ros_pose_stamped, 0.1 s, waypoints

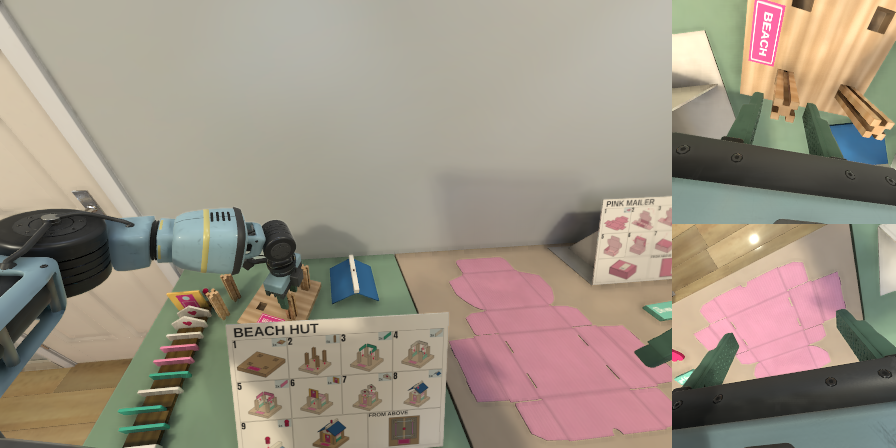R 324 -468 333, 1 -1 -100, 1 100 -1, 110. L 510 169 123, 0 0 -100, 98 -19 0, 46. Base. Head 5 38. Camera 157 8 662, 79 7 -62, 9 -100 0
right_pose: {position: {x: 0.3239, y: -0.4682, z: 0.3328}, orientation: {x: 0.004, y: 1.000, z: -0.003, w: 0.004}}
right_gripper: {position: 0.1100}
left_pose: {position: {x: 0.5098, y: 0.1692, z: 0.1228}, orientation: {x: -0.771, y: -0.636, z: -0.001, w: 0.000}}
left_gripper: {position: 0.0456}
base: {forward: 0.0000, left: 0.0000, turn_left: 0.000}
head: {pan: 0.088, tilt: 0.663}

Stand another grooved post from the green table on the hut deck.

right_pose: {position: {x: 0.3243, y: -0.4681, z: 0.3332}, orientation: {x: 0.000, y: 1.000, z: 0.000, w: 0.000}}
left_pose: {position: {x: 0.5093, y: 0.1693, z: 0.1412}, orientation: {x: -0.773, y: -0.635, z: 0.001, w: 0.000}}
base: {forward: -0.0001, left: -0.0001, turn_left: 0.000}
